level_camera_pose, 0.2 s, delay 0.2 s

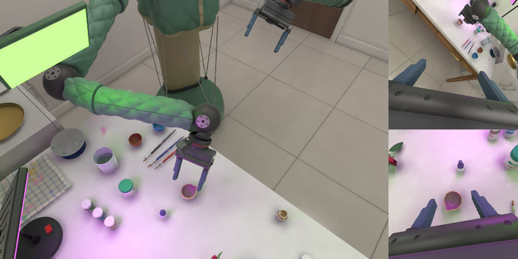R -52 722 330, -29 76 -58, -90 0 45, 74. L 216 532 768, -47 62 -63, -88 -40 26, 110. Camera 796, -3 81 59, 100 4 0
R487680333471576442410500545074 L554633442453562437412460526110

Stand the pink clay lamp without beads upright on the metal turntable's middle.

R487690329472576442410500543063
